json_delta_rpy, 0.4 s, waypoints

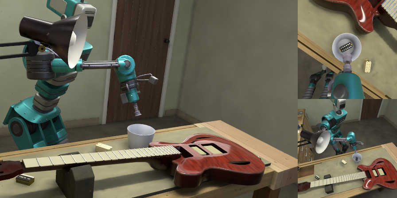R 529 -275 129, 45 -8 -89, 26 -94 21, 40. Camera 905 -1315 540, -30 91 -30, 93 35 13

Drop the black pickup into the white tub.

{"arm": {"position": {"x": -9.2, "y": 2.2, "z": 12.4}, "rotation": {"roll": -0.4, "pitch": -3.5, "yaw": 0.0}}}
